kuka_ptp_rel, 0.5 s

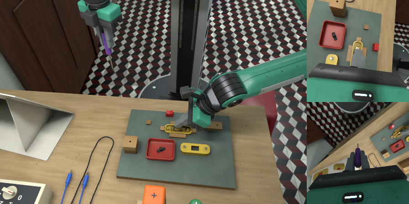R joints 92 39 -90 120 -88 90 -85, 475 -126 263, -1 0 -100, 25 97 0, 16. L joints 43 45 -64 103 -105 56 -33, 553 124 55, 12 -57 -81, -98 -21 0, 0. Torso joints 703. Camera 993 222 700, -59 -24 -77, -33 94 -4

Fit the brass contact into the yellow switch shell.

R: PTP_REL {A1 -0.02, A2 0.07, A3 0.00, A4 0.00, A5 -0.01, A6 -0.03, A7 -0.07}
R: GRIP(0.3)
L: PTP_REL {A1 -2.90, A2 1.19, A3 2.51, A4 -0.41, A5 5.74, A6 -5.31, A7 -6.10}
L: GRIP(20.0)
